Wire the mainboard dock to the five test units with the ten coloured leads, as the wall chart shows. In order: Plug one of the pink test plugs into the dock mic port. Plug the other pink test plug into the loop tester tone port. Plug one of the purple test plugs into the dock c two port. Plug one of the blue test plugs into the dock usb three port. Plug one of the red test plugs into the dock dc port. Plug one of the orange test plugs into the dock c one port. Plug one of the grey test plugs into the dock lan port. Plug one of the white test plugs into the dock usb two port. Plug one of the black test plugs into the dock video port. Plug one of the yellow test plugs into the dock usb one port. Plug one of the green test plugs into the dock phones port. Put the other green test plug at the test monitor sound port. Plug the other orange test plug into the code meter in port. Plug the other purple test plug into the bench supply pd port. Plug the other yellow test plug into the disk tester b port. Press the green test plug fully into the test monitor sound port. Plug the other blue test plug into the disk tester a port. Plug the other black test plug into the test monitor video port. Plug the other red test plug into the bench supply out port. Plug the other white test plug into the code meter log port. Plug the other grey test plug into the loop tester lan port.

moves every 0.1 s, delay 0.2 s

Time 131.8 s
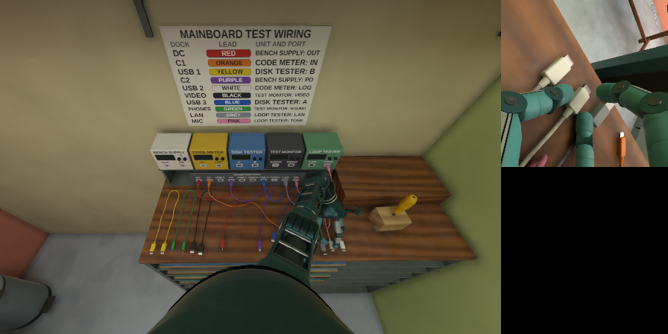C550 R579685315502563423414462467027t500478652i519511652m481511652e533623298 E500550

Rt500501501i498499500m502499500
R500504498t500504500i493496500m504498500
R500507498t500504500i492495500
R500507498t500504500i496498500m504498500
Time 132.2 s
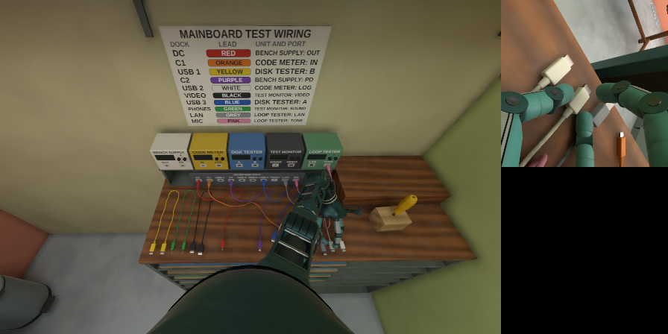C550 R579685315502563423414461467027t500479652i519511652m481511652e533623298 E500550

R500506499t500499500m500500501
Rt500503499i496498498m504497498
Rt500503499i495497498m505497498
Ri495497498
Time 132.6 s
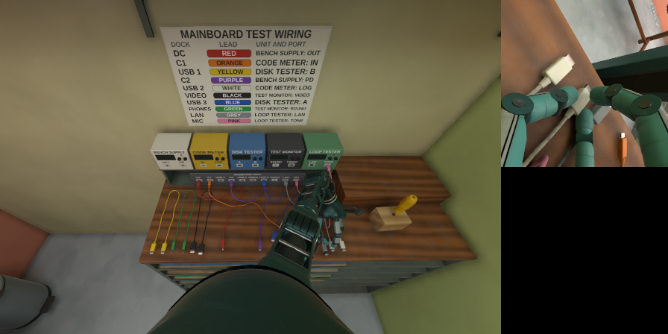C550 R579686315502563422414461466016t500483652i513508652m485509652e534622299 E500550

hold
Rt500503499
hold
R501504500501501500500t500504498i498499498m507496497
R504500506506504500500t500508497i494496496m511494495
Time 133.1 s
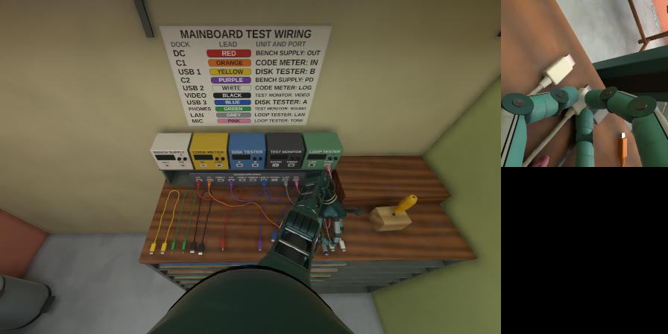C550 R579686315502563422414461466011t500484651i508505650m485508652e534622299 E500550

R508493515512507500500t500509496i492496495m513493493
R508485527519512501500t500509496
R506478534523517503500t500508497i499499500m511494495
R501472537524522508500t500505498i505503503m507496497
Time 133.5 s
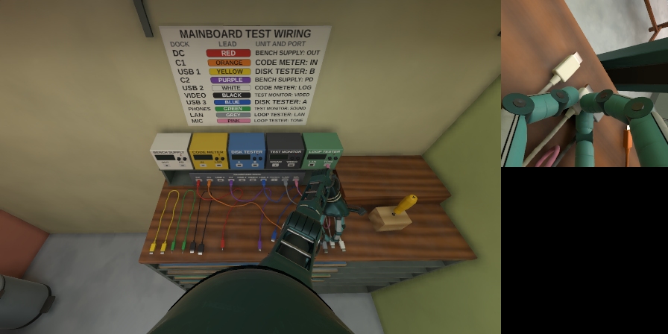C550 R580685319497571430412465468006t500485651i502501646m486508652e535622298 E500550

R496467535524524512500t500504499i506504504m505497498
R492465529522525515500t500505498i504502502m507496497
R489466522520526517500
R488464516519525519500t500506497i499499499m508495496
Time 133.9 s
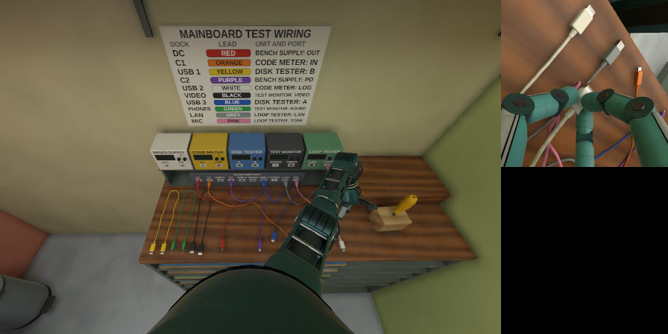C550 R580675333474587458409463481008t500484652i505503648m486508652e542616299 E500550

R487462513521525519500t500508497i497498499m510494495
R488462513522524518500t500509496i496498498m511494494
R488463513523523517500t500509496i496497498m512493494
R484468513523523517500t500510495i496497497m514492492
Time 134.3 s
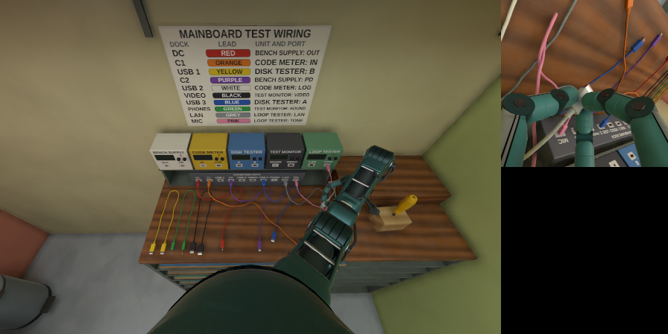C550 R573658343442581504419442501008t500484652i505503648m486508652e549616294 E500550

R478477511522524518500
R469488507517526520500i498499499
R462497502512527523500m513492493
R454504498507527525500
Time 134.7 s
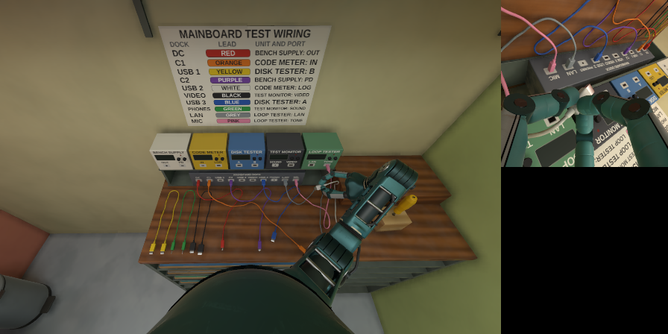C550 R566646349434558547436424504004t500485652i500500645m486508652e549624284 E500550

R448507497503526525500
R442508499498525526500
R440507503494524527500
R441507508490523527500
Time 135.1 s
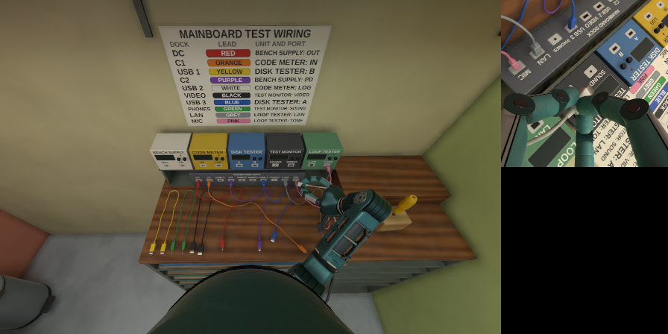C550 R550646349441535573464408515004t500485652i500500645m486508652e534639270 E500550

R445508513486522526500
R451514517483522524500
R456522520480522523500
R457532519479522521500
